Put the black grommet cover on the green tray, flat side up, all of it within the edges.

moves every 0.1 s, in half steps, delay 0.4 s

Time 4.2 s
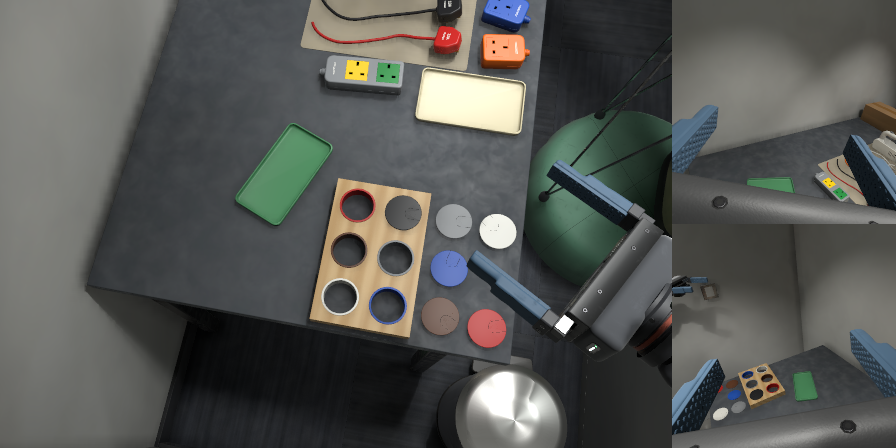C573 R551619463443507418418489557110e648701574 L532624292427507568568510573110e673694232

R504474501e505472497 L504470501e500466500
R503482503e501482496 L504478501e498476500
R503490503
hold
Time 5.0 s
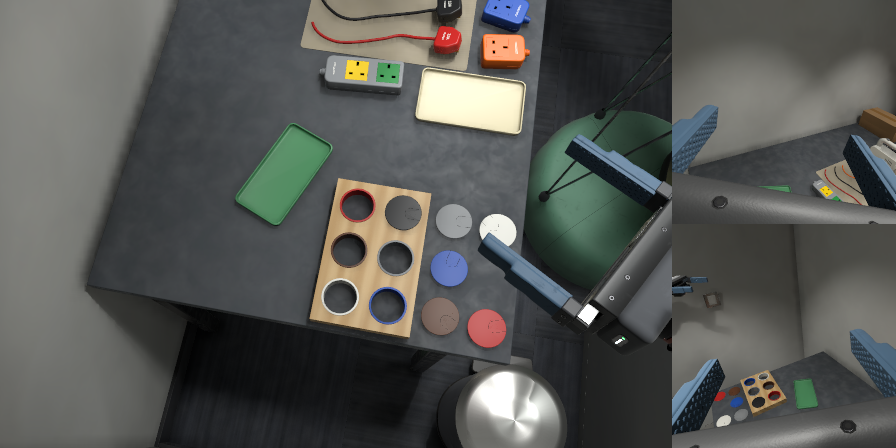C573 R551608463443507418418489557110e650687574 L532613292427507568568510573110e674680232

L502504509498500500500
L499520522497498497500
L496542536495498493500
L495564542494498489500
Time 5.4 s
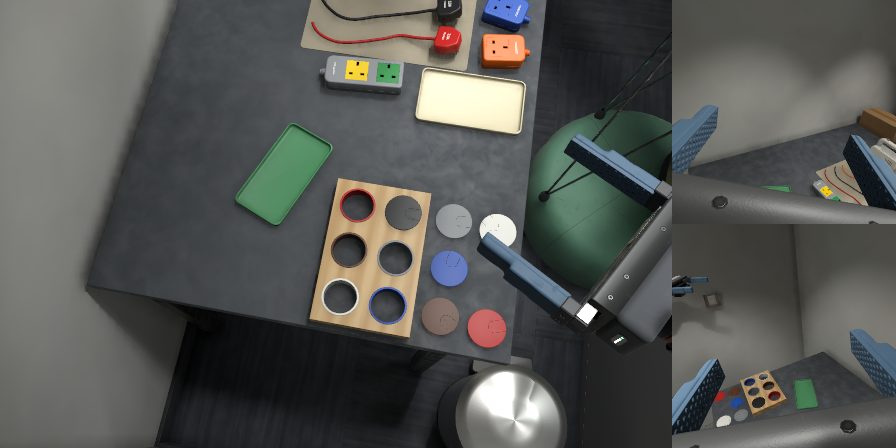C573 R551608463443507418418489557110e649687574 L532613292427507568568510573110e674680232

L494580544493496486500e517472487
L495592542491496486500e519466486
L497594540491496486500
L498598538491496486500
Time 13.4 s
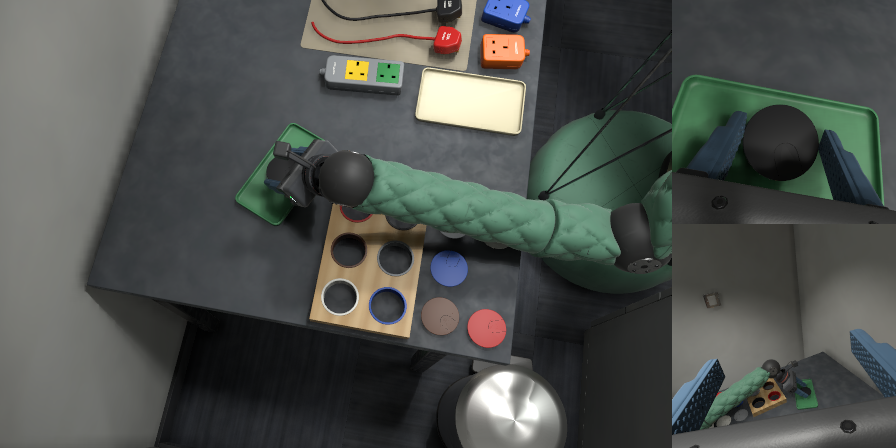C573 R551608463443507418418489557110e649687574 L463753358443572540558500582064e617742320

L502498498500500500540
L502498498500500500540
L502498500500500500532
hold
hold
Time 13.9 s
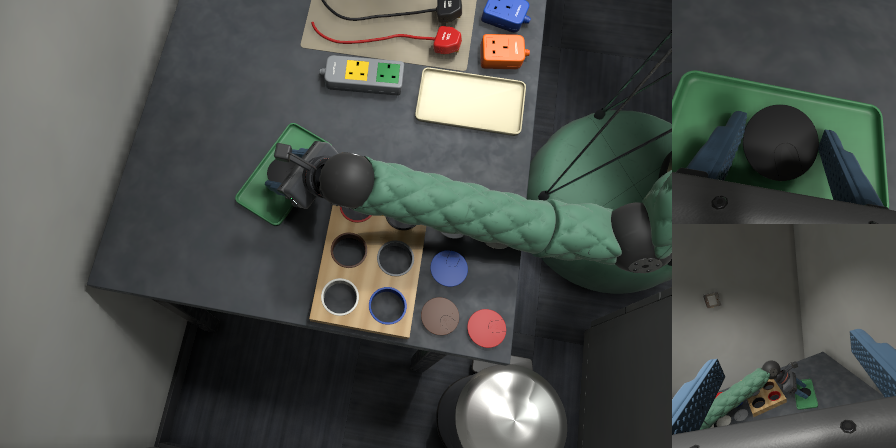C573 R551608464443507418418489557110e649687574 L464754358443572540558500582064e617743320

L500496498
hold
L502494498
L504480499
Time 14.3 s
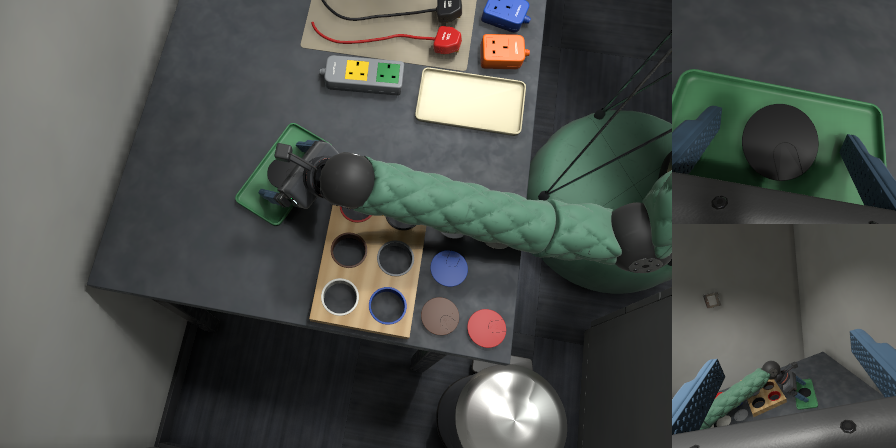C573 R551608464443507418418489557110e649687574 L464755358443572540558500582104e617743320

L507460495
L515438489
L527422481e495492478
L539414472e501492467
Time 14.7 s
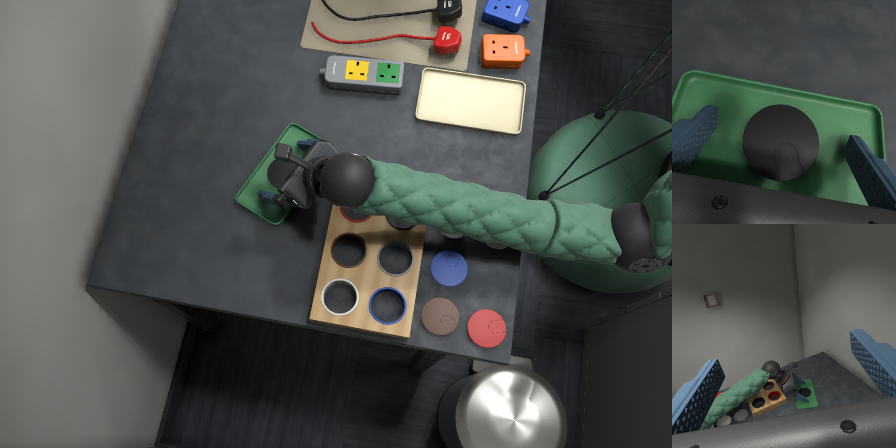C573 R551608464443507418418489557110e649687574 L464754358443572540558500582110e617743320

L546414467e506494473
L543430473500500500500e505502503
L533450479e502508529
L519476490e497508530
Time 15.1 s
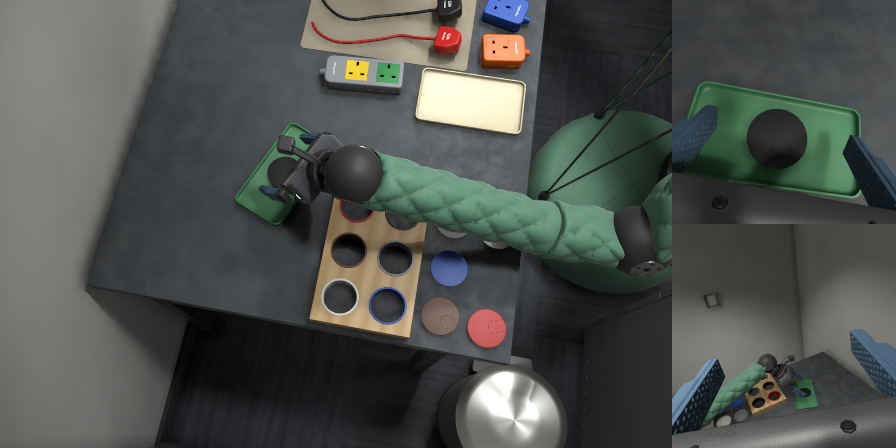C573 R551608464443507418418489557110e649687574 L467742356443572540558500582110e617742317

L507490497
L500498498
hold
hold
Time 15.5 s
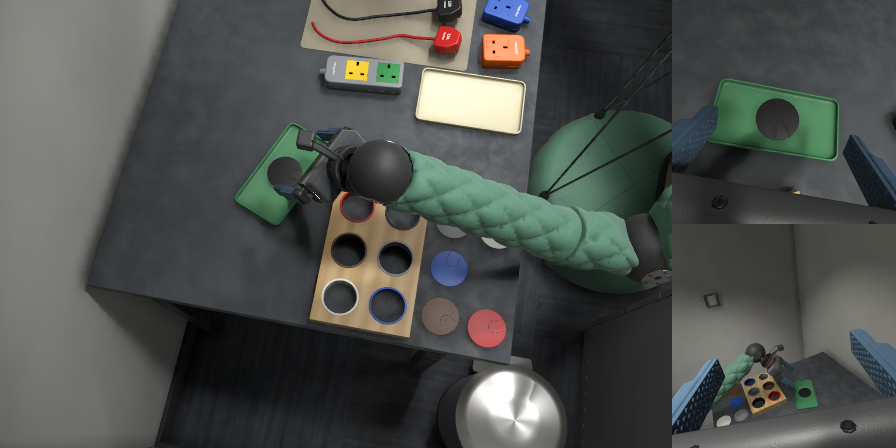C573 R551607463443507418418489557110e649687574 L475728350443572540557500582110e620742316

hold
hold
hold
hold
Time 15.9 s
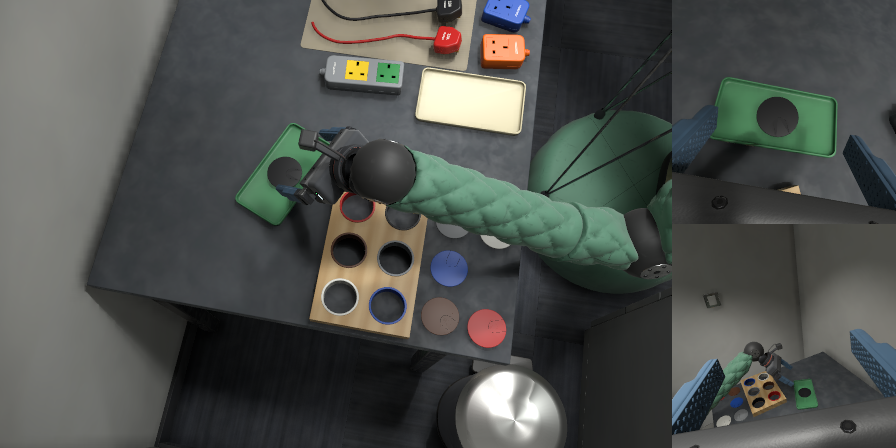C573 R551608464443507418418489557110e649687574 L476727350443572540557500582110e620743318

hold
hold
hold
hold
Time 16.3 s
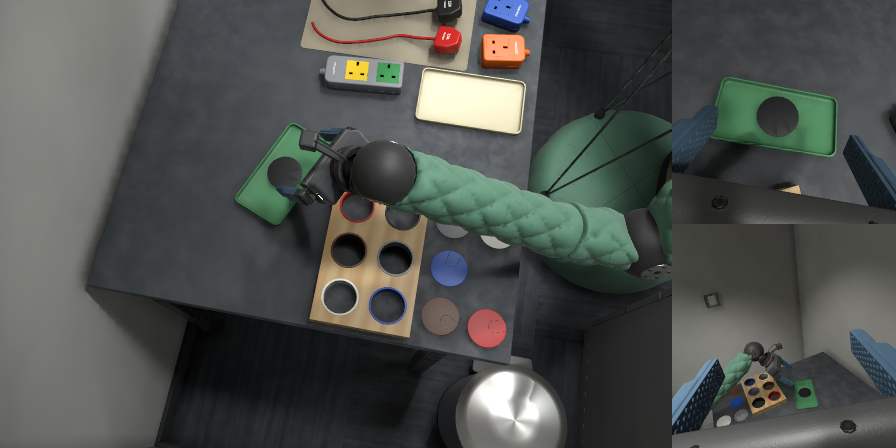C573 R551608463443507418418489557110e649687574 L476727350443572540557500582110e620743318

hold
hold
hold
hold
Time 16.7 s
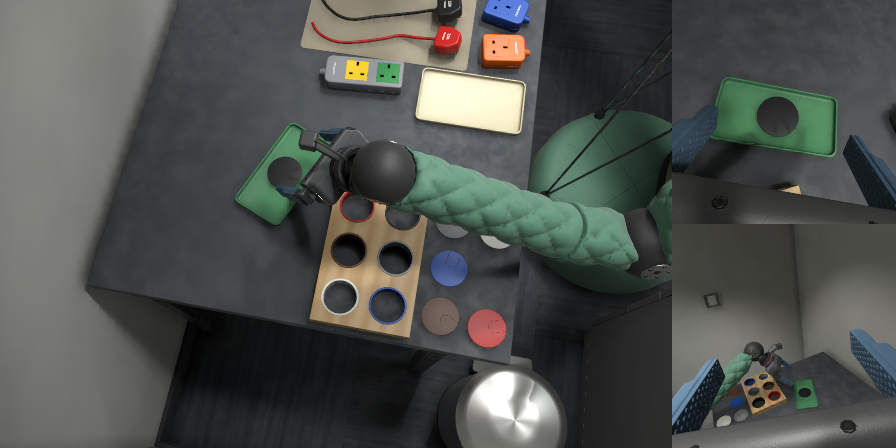C573 R551608463443507418418489557110e649687574 L476727350443572540557500582110e620743318

done
